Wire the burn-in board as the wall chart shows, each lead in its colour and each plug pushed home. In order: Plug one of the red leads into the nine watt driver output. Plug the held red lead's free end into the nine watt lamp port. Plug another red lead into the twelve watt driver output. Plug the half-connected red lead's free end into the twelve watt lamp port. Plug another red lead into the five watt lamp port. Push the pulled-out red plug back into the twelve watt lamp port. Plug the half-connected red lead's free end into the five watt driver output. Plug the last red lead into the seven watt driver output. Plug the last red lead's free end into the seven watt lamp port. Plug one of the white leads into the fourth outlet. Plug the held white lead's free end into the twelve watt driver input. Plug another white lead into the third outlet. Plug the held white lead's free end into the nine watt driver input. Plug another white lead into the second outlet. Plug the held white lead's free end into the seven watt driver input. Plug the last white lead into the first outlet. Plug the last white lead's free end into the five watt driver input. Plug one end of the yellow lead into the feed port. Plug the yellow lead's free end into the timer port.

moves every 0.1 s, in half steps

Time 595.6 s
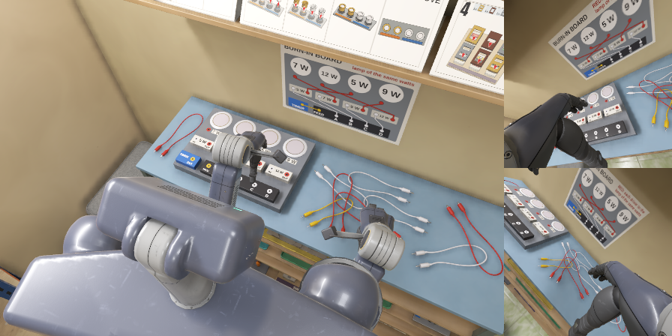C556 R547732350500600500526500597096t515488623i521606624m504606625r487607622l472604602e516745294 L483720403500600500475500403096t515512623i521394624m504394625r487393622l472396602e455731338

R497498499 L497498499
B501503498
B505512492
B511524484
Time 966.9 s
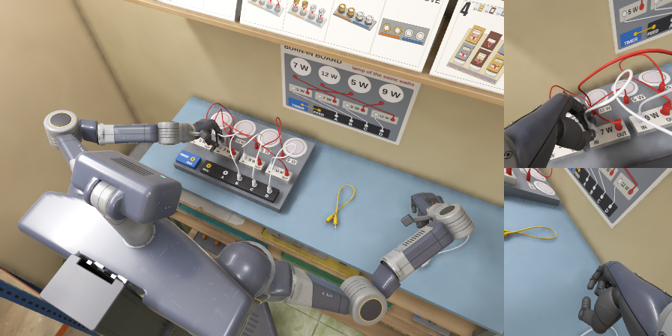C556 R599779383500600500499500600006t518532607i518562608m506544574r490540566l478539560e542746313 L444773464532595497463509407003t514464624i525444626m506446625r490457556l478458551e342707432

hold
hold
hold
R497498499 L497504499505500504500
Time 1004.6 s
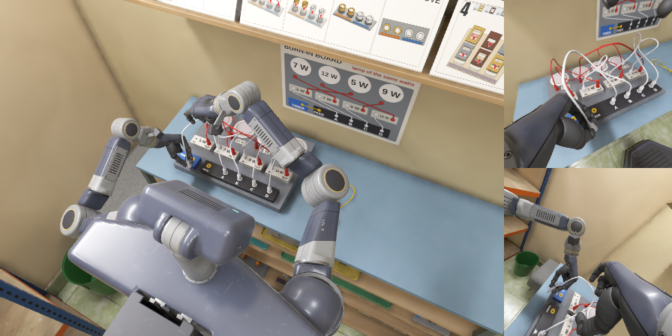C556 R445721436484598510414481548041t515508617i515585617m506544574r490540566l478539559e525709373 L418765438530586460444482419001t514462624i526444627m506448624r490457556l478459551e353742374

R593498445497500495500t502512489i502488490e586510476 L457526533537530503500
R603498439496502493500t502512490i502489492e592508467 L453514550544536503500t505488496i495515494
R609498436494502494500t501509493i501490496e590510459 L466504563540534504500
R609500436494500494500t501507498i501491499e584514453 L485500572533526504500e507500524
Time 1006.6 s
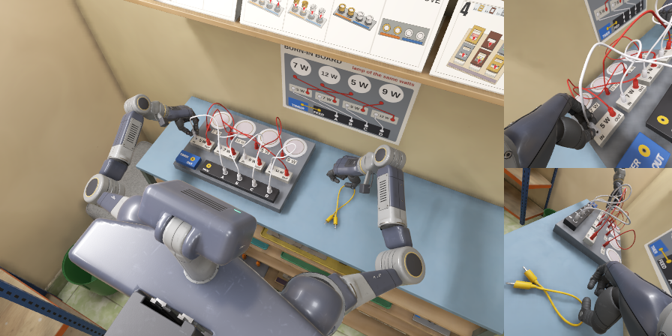C556 R549784418500600500414500552007t517531606i518563608m506543575r490540566l479539560e568744332 L420773477519597487422507438001t514462624i525444627m506448624r490457556l478459551e366740397

hold
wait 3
R499496498
hold
R499498498
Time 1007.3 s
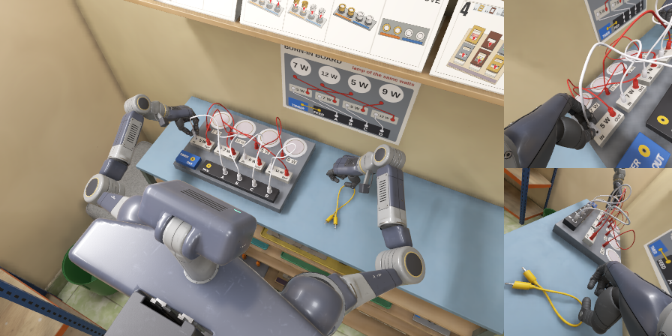C556 R549783418500600500414500552007t517531606i518563608m506543575r490540566l479539560e568744332 L420773477519597487422507438001t514462624i525444627m506448624r490457556l478459551e366740397

hold
hold
L501502497502500499500
L501504497504500500500
L501506497
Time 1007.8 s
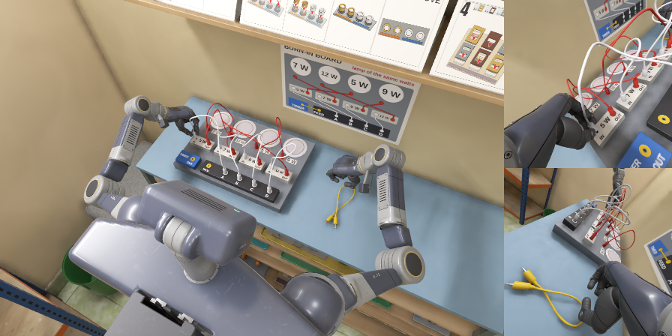C556 R549783418500600500415500552007t517531606i518563608m506543575r490540566l479539560e568744332 L420774477519597489422508438001t514462624i525444627m506448624r490457556l478459551e366741397

L501508497502500499500
L499510498
L501510497
L501506497
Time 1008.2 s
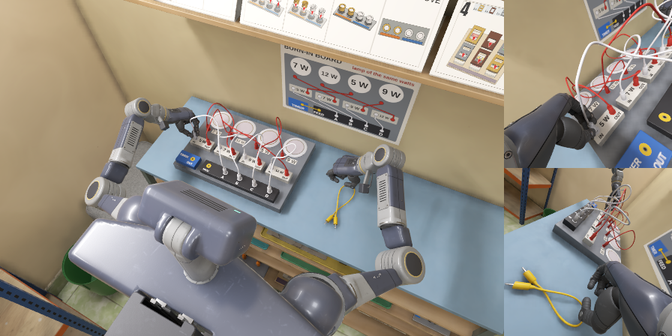C556 R548783418500600500415500552007t517531606i518563608m506543575r490540566l479539560e568744332 L420776477520597489422509438001t514462624i525444627m506448624r490457556l478459551e366742396

hold
hold
hold
L502506496t506485495i495518493m500499501
L501510495t507480492i494520491m500502499
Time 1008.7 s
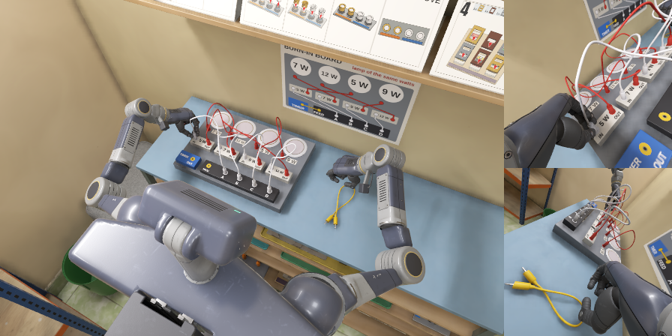C556 R549783418500600500415500552007t517531606i518563608m506543575r490540566l479539560e568744332 L420776477520597489422509438001t514462624i525444627m506448624r490457556l478459551e366743396

L500512496i494520491
L501512497t507480492i492520491m500503499
L501514497i494520492
L501514497t504481493i499522492m501496502
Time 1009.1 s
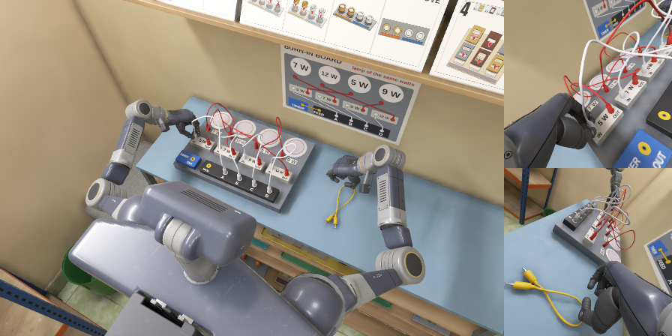C556 R549783418500600500415500552007t517531606i518563608m506543575r490540566l479539560e568744332 L420777477520597490422509438000t517461624i523441628m506451623r490457556l478459551e366744396

L499518498
L501516497
L501514497t503482493i496522491m500498501
L501516497
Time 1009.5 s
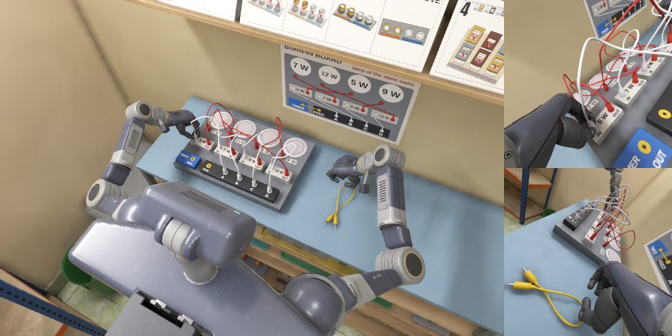C556 R549783418500600500414500552007t517531606i518563608m506543575r490540566l479539560e568744332 L420778477520597490422510438000t516460624i524441628m506450623r490457556l478459551e366744395

L501514497t502483493i494524490
L503508498
L503500498
L502496499
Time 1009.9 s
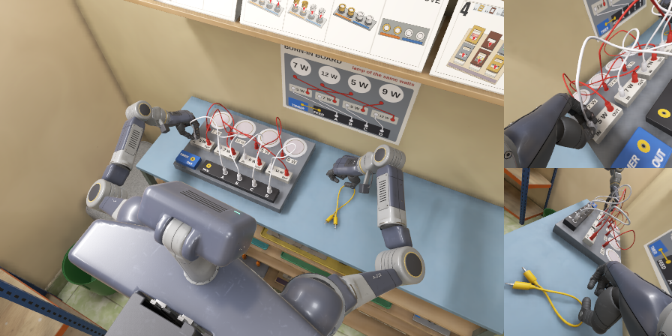C556 R549783418500600500414500552007t517531606i518563608m506543575r490540566l479539560e568744332 L419779477520597489422509438000t516460623i527444627m506449624r490457556l478459551e366744395

L502494499
hold
hold
R502514499 L501498497t501491497i496511496m500499500
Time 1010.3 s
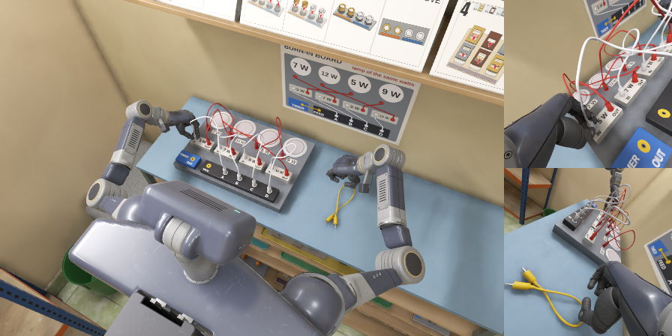C556 R549784418500600500415500552007t517531606i518563608m506543575r490540566l479539560e568744332 L419778477519597489422508438000t516460623i527443627m506449624r490457556l478459551e366744395

R501532502 Lt501500500i500501500m500500499
R499550503 L498498501t500502500i500499500m500498500
R500560504 L494496506t500503500i499498500m500497501
R499550503e490510506 L484484519t500504500i499497499m500495501
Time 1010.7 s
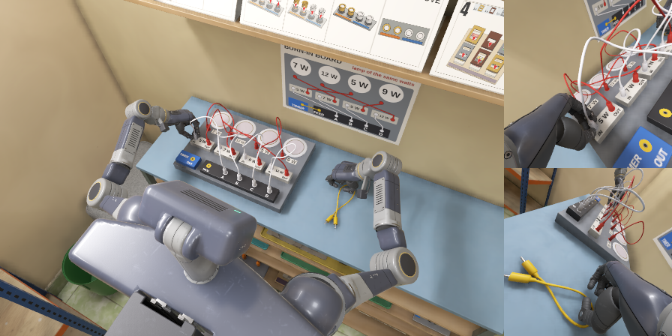C556 R549795420500600500415500552007t517531606i518563608m506543575r490540566l479539560e566747333 L419778478520597489422509438005t516463624i527439628m506447624r490457556l478459551e367744396

R500530500t500504500i500496500 L472470527t500508500i499491499m500491501r500501502l500501502
R499514498t500505500i500495500 L468464505t500510501i499490498m500488501r500504504l500501504
R498506497i500495500 L469466477i497493498m500490501r500501505l500501503e479486485
Ri500495500 L463474447i498499499m501494501r500501503l501501505e465500458
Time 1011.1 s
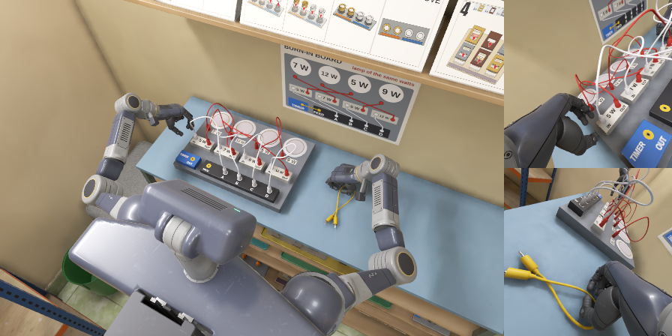C556 R548798420500600500414500552000t517535606i518558608m506543575r490540566l479539560e565748333 L411771477520597489422509438025t515472624i525430625m506435625r490459560l478460555e365739396

Rt500501500i500495500 L457478426i498502500r500499504l501501504e461512440
Rt500501500i500495500 L456466417m500499500l501501504e460508435
Rt500502500i501495500 L458450420m500499500r500500503e465498442
Rt500503500i501495499 L469454437i500501500r500500502e474492457
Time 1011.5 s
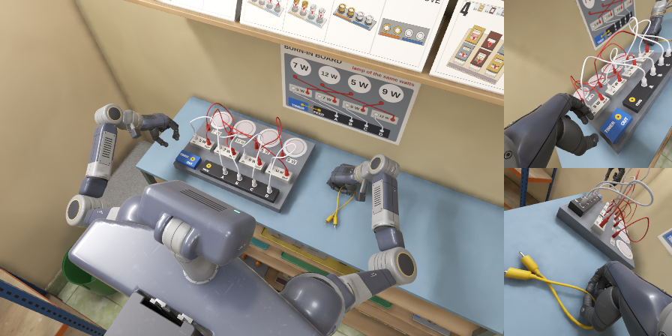C556 R548798420500600500414500552000t517536607i519553608m506543575r490540566l479539560e565748333 L403764462519598490422509438025t515473625i524432626m506433625r490459564l479461559e356741382

Rt500504500i501495499 L479466459
Rt500505499i501495498 L490482480r500501501
Rt500501499i500498499 Lr500501501
Rt500504497i500495497m500500499r500500499l500500499
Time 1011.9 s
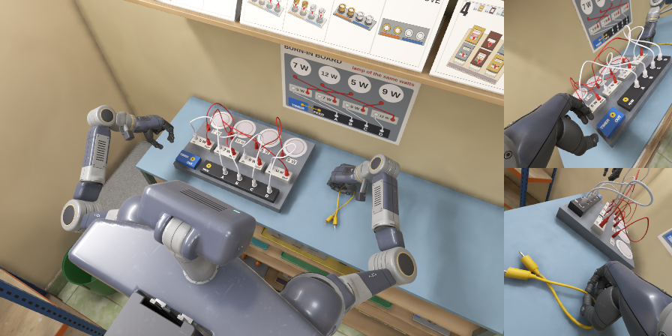C556 R548798420500600500415500552000t518537607i519552609m506543575r490540566l479539560e565748333 L400760457520597489422509438025t515473625i524433626m506433625r490460566l479461559e353740378

Rt500507496i501493496m500500497r500500497l501500497
Rt501509495i502492495
Rm500500497r500500497l501501497
Rm500500497r500500497l501500497
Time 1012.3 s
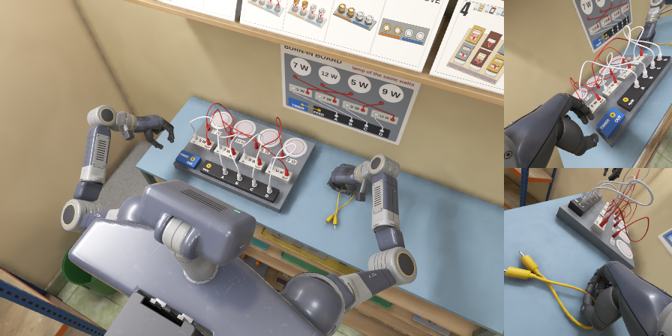C556 R548798420500600500415500552000t518538606i519551608m506543571r490540563l479540556e565748333 L400760457520597489422509438025t515473625i524433626m506433625r490460566l479461559e353740378

R501498497m500500497r500500497l500500498
R501490497m500500497r500500497l500500498 Li500501500m500501500
R501476497m500500497r500500497l500500498
R501450497m500500497l500501498
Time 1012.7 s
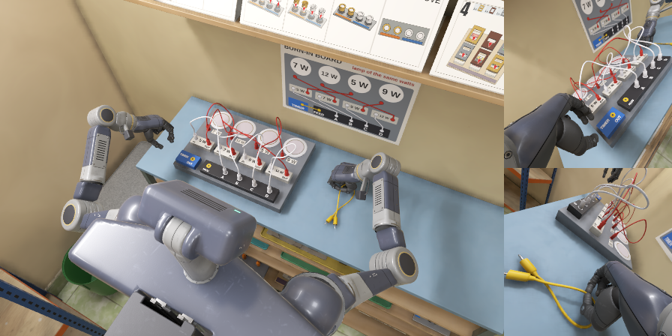C556 R548795420500600500414500552000t518538606i519551608m507544567r490540559l479540554e565748333 L400760457520597489422509438025t515473625i524434626m506434625r490460566l479461559e353740378

R501420497m500500497r500501498l500501498
R499392494502498503500m500500497e520458506
R497374488504496507500r500501498l500501498e523454503
R492366475504494510500m500501498e522456498
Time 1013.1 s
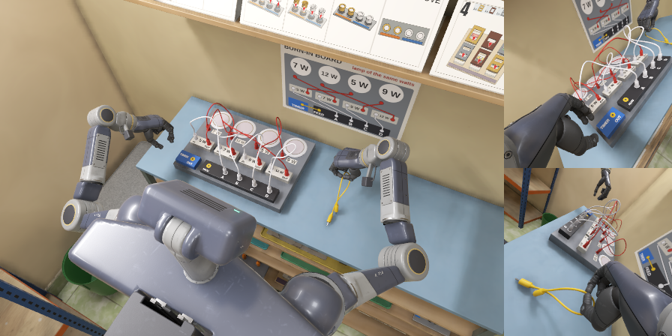C556 R548770418497600503414496550000t518539606i519551608m507544564r491541557l478541551e570740333 L400760457520597489422509438024t515473625i524434626m506434625r490460566l479461559e353740378

R484364463506492513500r499501499l500501499e522462489
R476364449509490518500m500501499e521470480
R469364434510488524500r499502499e518480475
R459366422512486528500e515490474
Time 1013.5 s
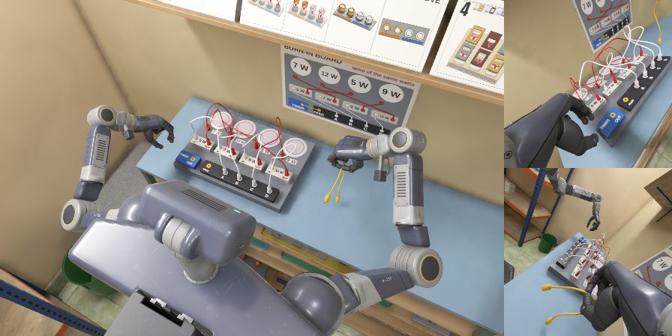C556 R541739406482598509412480542000t518539606i519551608m507545563r490542556l478542551e575733329 L400760457520597489422509438024t515473625i524434626m506434625r490460566l479461559e353740378

R448372415513482532500e510500478
R434390416512482535500e502512485
R422416426510482536500e494528490 L501498497
R412446441509482534500e486540499
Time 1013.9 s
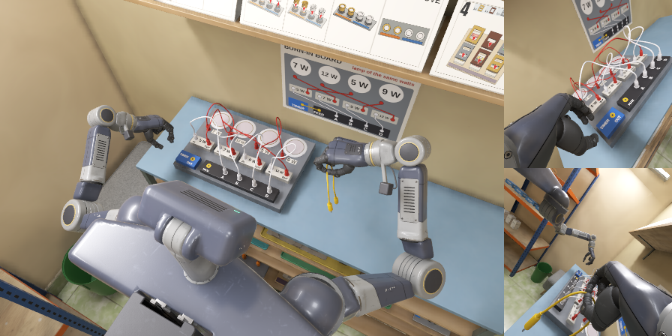C556 R524717390457589514415455527000t518539606i519551608m507545563r490543556l478542551e576735324 L400760457520597489422509438024t515473625i524434626m506434625r490460566l479461559e353740378

R405474460507484531500e476550507
R395492482507488526500e471548518
R390500504504490521500e468538531
R387500522503492517500e464522548 L501498497
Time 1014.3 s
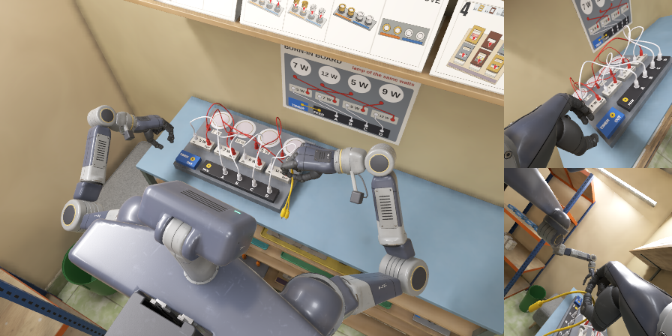C556 R503715387442581513421441518000t518539606i519551608m507545563r490543556l478542551e570744328 L400760457520597489422509438024t515473625i524434626m506434625r490460566l479461559e353740378

R383500543503494512500e462508561 L502498496500502500500
R382500556502496508500e459490572 L510500494497504499500
R381500563e454482575 L523500491495508499500
R383500565501502502500e448476576 L538502486489512497500
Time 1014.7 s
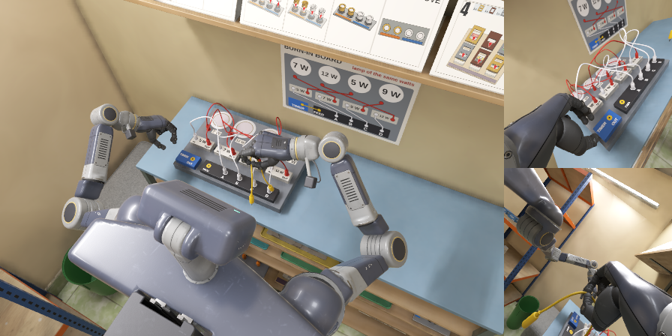C556 R477715399437577512424436514000t518539606i519551608m507545563r490543556l478542551e561743344 L402760456520597486420508440024t515473625i524434626m506434625r490460566l479461559e354740380

R384500564e443472575 L554504481484516496500
R391500560e438472568 L565506476481520495500
R400500554e438472559 L571506475481522495500
R413500549e439476549 L571506475481524495500
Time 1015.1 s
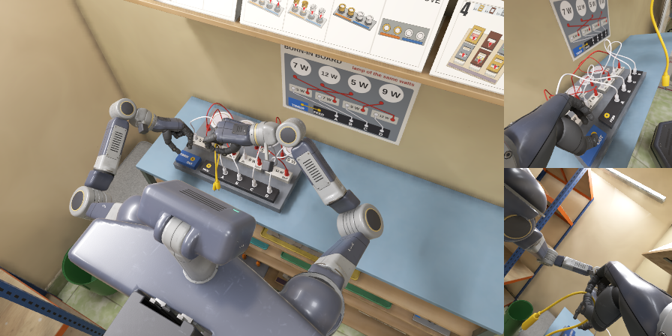C556 R452715412437577512424436515000t518539606i519551608m507545563r490543556l478542551e547736359 L416762451520593470412503452024t515473625i524434626m506434625r490460566l479461559e358739387

R426500543e442480540 L570506476481522495500
R439498535e451484530 L562506479481518495500
R453498526e461482524 L550504481486516497500
R467498518 L533502485492510498500
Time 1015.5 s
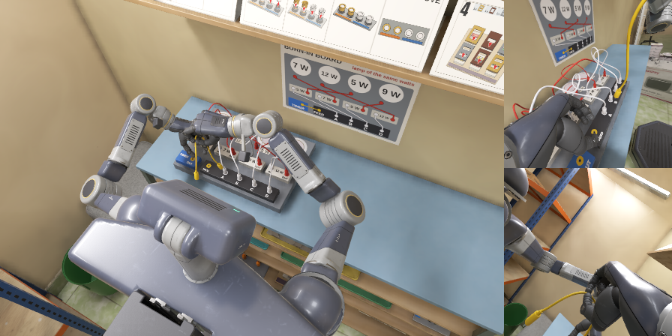C556 R437715421437577512425436515000t518539606i519551608m507545563r490543556l478542551e536732366 L429763446517588455406500466024t515473625i524434626m506434625r490460566l479461559e364739396

R478500511 L515500491495504499500
R489498505 L505498497
R497498499 L503498498
hold
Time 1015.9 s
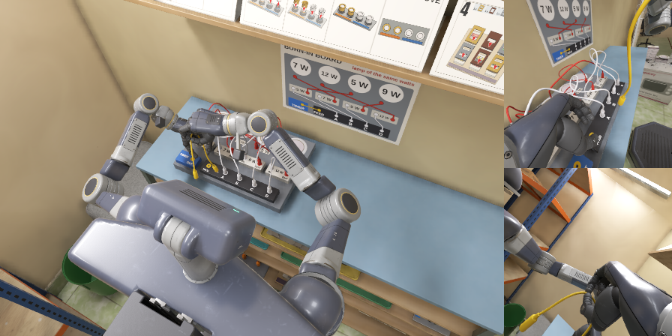C556 R434715423437577513425436515000t518539606i519551608m507545563r490543556l478542551e534731368 L431763445516586452405500467024t515473625i524434626m506434625r490460566l479461559e365739397

hold
hold
hold
hold
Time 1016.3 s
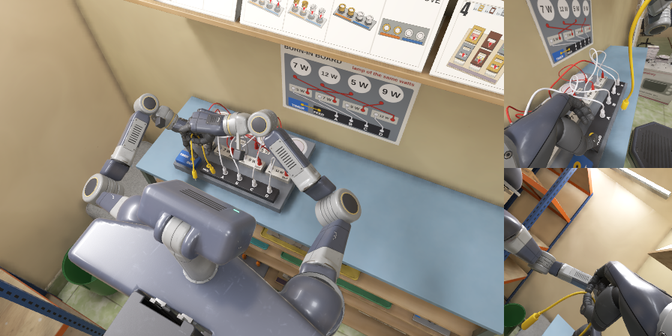C556 R434715423437577513425436515000t518539606i519551608m507545563r490543556l478542551e534731367 L432763445516586452405500467024t515473625i524434626m506434625r490460566l479461559e365740397

hold
R501500495
hold
hold
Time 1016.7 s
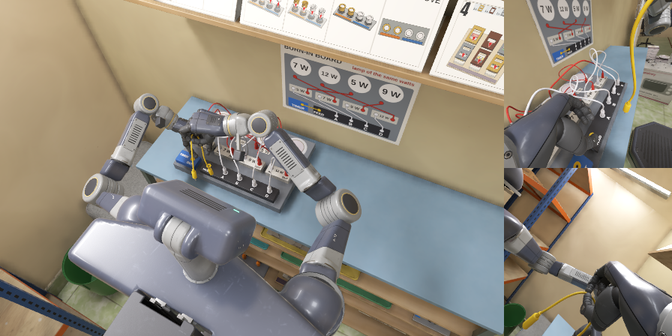C556 R434715422437577513425436515000t518539606i519551608m507545563r490543556l478542551e534731367 L432763445516586452405500467024t515473625i524434626m506434625r490460566l479461559e365740397

hold
hold
hold
hold
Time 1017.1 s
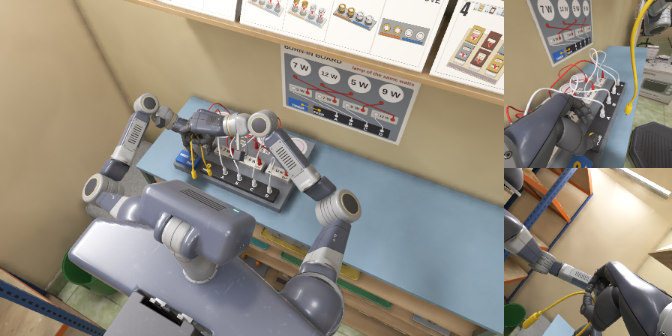C556 R434715422437577513425436515000t518539606i519551608m507545563r490543556l478542551e534731367 L432763445516586452405500467024t515473625i524434626m506434625r490460566l479461559e365740397

hold
hold
hold
hold
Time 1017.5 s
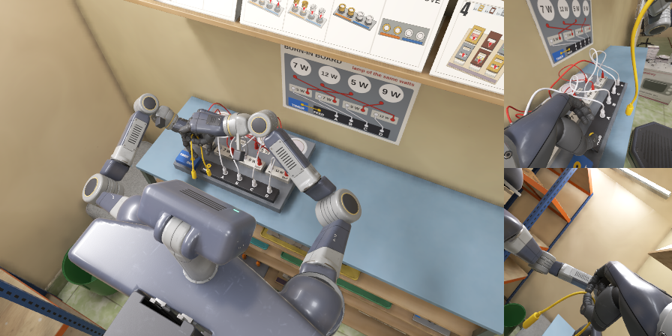C556 R434715422437577513425436515000t518539606i519551608m507545563r490543556l478542551e534731367 L432763445516586452405500467024t515473625i524434626m506434625r490460566l479461559e365740397

hold
hold
hold
L512492488500516500500
L527486474499532498500
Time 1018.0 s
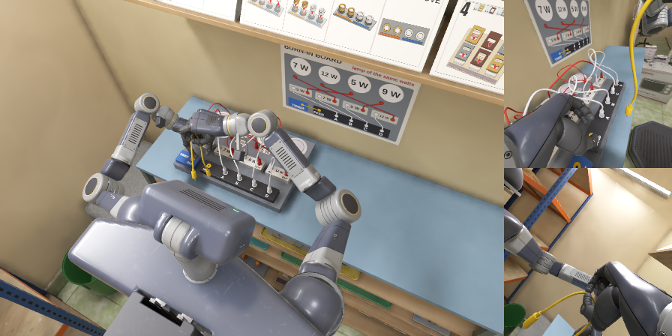C556 R434715422437577513425436515000t518539606i519551608m507545563r490543556l478542551e534731367 L432763445514586451404500472024t515473625i524434626m506434625r490460566l479461559e366739398

L539482453501542497500
L542480434501544497500e522494524
L528484438499530498500e508496509
L510492454500512500500
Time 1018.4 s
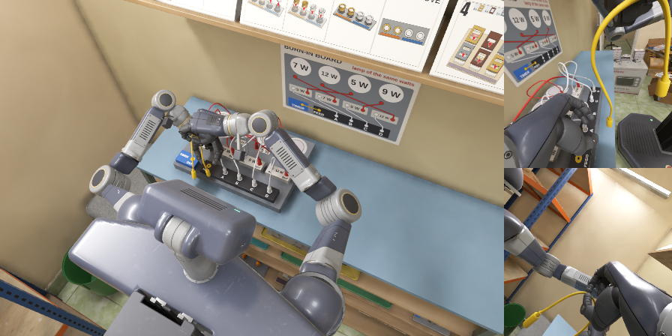C556 R434715422437577513425436515000t518539606i519551608m507545563r490543556l478542551e534731367 L439759434502586449400501499024t515473625i524434626m506434625r490460566l479461559e370738403

L500498477
L500500493
L501500497498500501500
hold
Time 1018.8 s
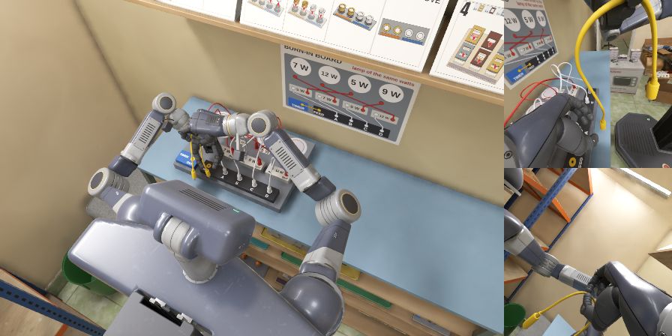C556 R434715422437577513425436515000t518539606i519551608m507545563r490543556l478542551e534731367 L439759430500586449400501502024t515473625i524434626m506434625r490460566l479461559e369739401

Lt500498500i500501500
L500498493498500501500t500494499i500503499m500503499
R501498497 L498498489497502502500t500499500i500501500m500501500
L499498479t500495499i500503500m500502500
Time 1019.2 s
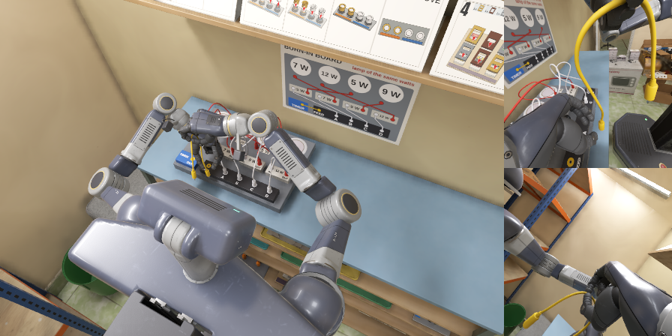C556 R434715422437577513425436515000t518539606i519551608m507545563r490543556l478542551e534731367 L439759429499585448400500503019t516470624i524436625m506435625r490460566l479461559e369739402

L501498471t499501500i500500501
L499498472
L499496479i500499500
L500498488t500501500m500499500
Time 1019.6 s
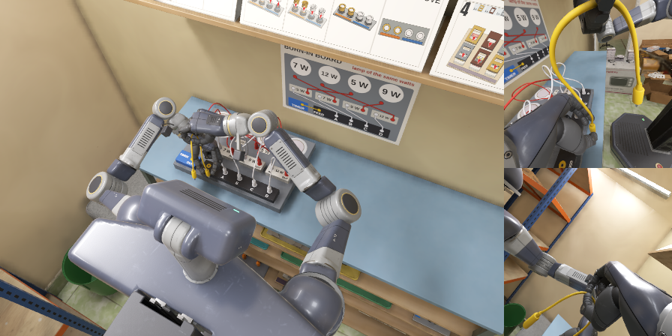C556 R434715422437577513425436515000t518539606i519551608m507545563r490543556l478542551e534731367 L439759425498585448400500503019t515470624i524436626m506436625r490460566l479461559e367741399

hold
hold
Lt500496500i500505500m500504500
Li500506500m500505500
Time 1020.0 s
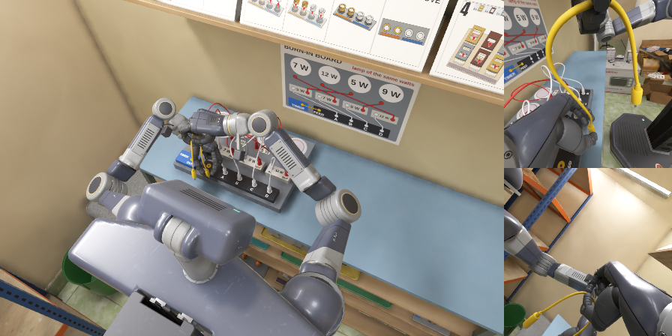C556 R434715422437577513425436515000t518539606i519551608m507545563r490543556l478542551e534731367 L439759424499585447400500503016t515469624i524438626m506437625r490460566l479461559e367741399

Lt500496500i500506500m500505500
Lt500496500i500506500m500505500
Li500506500m500505500
Lt500499500i500507499m500505500
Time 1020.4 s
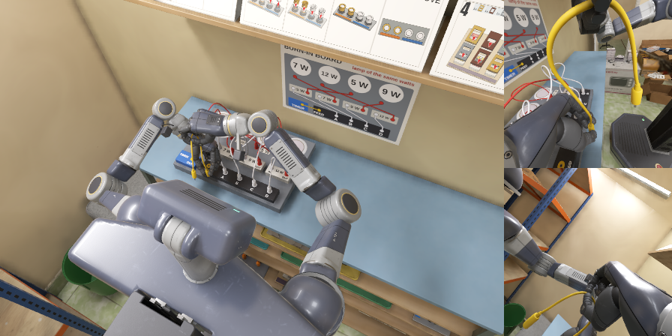C556 R434715422437577513425436515000t518539606i519551608m507545563r490543556l478542551e534731367 L439759424499585447400500503008t515466625i524444626m506443626r490460566l479461559e367741399

Li499503499m500501500
Lt501493498i499503498m500502498
Lt502487496i499504498m500503498r500500497l500500498
Lt502485495i499506497m499505497l501500497
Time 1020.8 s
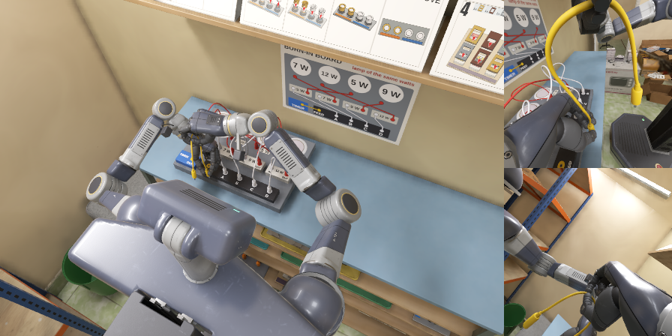C556 R434715422437577513425436515000t518539606i519551608m507545563r490543556l478542551e534731367 L439759424499585448400500503006t515465624i524445626m507444625r490460564l479461558e367741399

Li498507498r500500497
Lr500500497l501499497
Lt501489497r500500497
Li498508497m500506497r500500497l500500498
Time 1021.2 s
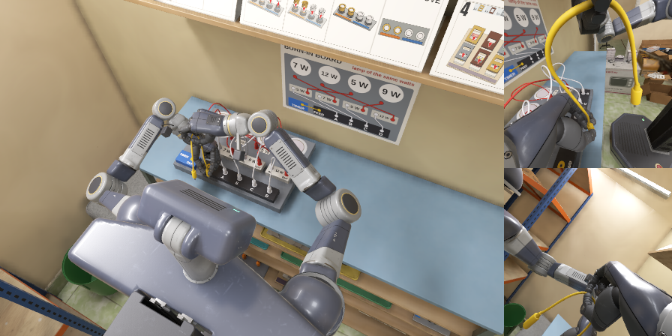C556 R434715422437577513425436515000t518539606i519551608m507545563r490543556l478542551e534731367 L439759424499585448400500503005t515464624i524445626m506444625r490460560l479460555e367741399

Lr500499497l500500498
R502500496 L502498499500498500500
R503508498 L501504506502494499500i499507498r500499498l500499498
R508522502 L499512517504488500500
